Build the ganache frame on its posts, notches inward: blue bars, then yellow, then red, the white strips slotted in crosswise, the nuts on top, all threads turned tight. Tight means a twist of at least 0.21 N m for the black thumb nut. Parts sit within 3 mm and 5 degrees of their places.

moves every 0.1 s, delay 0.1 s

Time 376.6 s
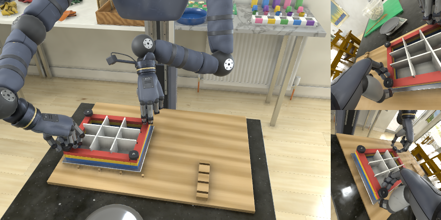C538 R429638387500600500591500541029t515525624i524569625m506569625r490541565l478539560e398577449 L485638418500600500482500598029t516476625i524431625m507431625r490460565l479461559e551619469

R500500500500501500500t500504500i500496500m500495500 L500500500500501500500t499494500i500504500m500505500
R500500501500502500500 L500500500500502500500
R500500501500502500500t500504500i500496500m500495500 L500500500500502500500t500494500i500505500m500505500
R500500500500503500500t500499500i500495500m500499500 L500499500500503500500t500500499i500505500m499500500
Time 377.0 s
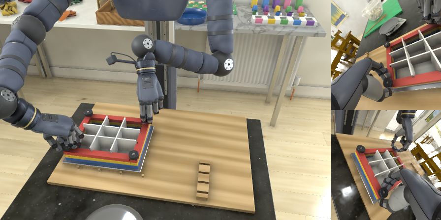C538 R429638387500600500592500539024t514527624i524566625m506565625r490541565l478539560e397578449 L485638418500600500483500599023t515473625i524434625m507435626r490460566l479461559e552618469

R500500500500505500500i500495500 L501500500500505500500i500502500
R500500500500509500500t501506499i499498500m500497499 L500500500500509500500t501487497i499504499m500506498r500500499l500500499
R499500500500521500500t502518496i499495498m500492497r500500498l501501498 L500500501500521500500t502478494i498507497m500510496r500500497l500500497
R499501500500535500500t503524493i498492497m499489496r500500497 L499500501500535500500t501484496i499505498m500507498l501500497e538487488
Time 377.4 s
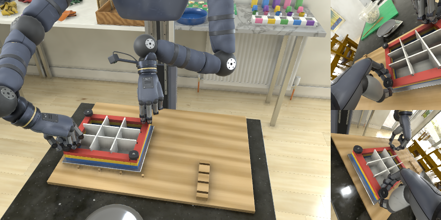C538 R429638387500600500596500529022t514526624i524564626m506564625r490541565l478539560e393580453 L485638418500600500495500600021t515472624i524436625m506436625r490460565l479461559e557617468

R500500501500546500500i498490496l501500497e463513536 L499500500500546500500t501483495i499507498m500508497r500500497
R500500501500552500500t504523492i498489496m499489495r500500497l500500497 L499500500500552501500t501481494i499508497m500509496r500500497l501499497
R500500500500553499500t504525491i498488496m500488495r500500497 L498500500501554501500t501478493i498510497m500510496
R501499500499551499500t505526490i498487495m500487494l500500498e484516534 L498500501501552501500t502474490i498511496m499512495r500500497
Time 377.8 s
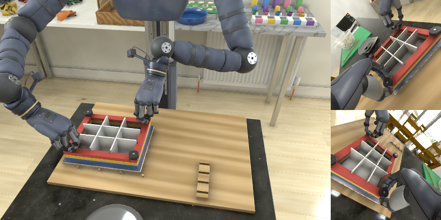C538 R428638387499600501592501462019t513529624i523564625m506563625r490541562l479539556e379584469 L485638418501600500559500581019t515471624i524436625m506436625r490460561l479461555e576607459

R500499500499548499500i498487496r500500497l501501498e495520528 L497499501500549501500t502472490i498511497r500500497l500500498
R500499500499546499500l501501498 L497499501500547501500t503471489m500513495l500500498
R500499500500547500500 L497500501501547501500r500499498
R500498500500549500500r499501498l500500498 L496500501501549501500i498511496m500512495l500499499
